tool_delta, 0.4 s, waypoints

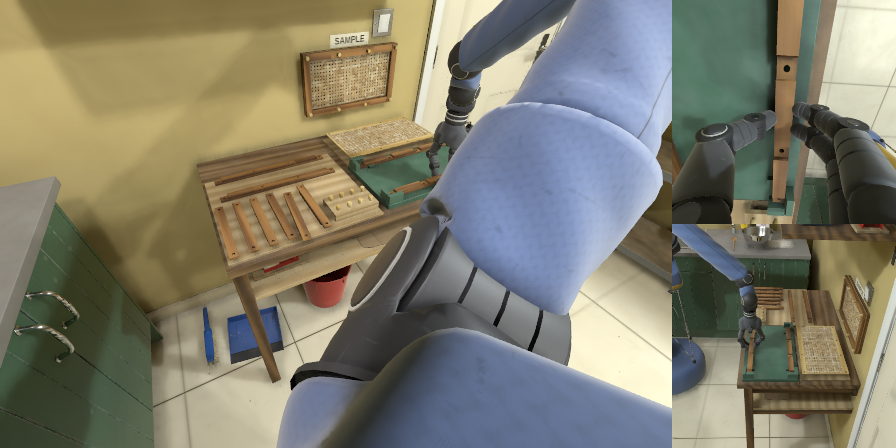R 338 533 829, -1 100 0, 44 1 -90, 18, tips 0 -21 176, 15 20 178, -15 20 178. Base. Head -63 42. Camera 583, 0 67 74, 100 0 0

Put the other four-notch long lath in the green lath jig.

R500500507500500500486t500514495i500490496m500491496 B500500500
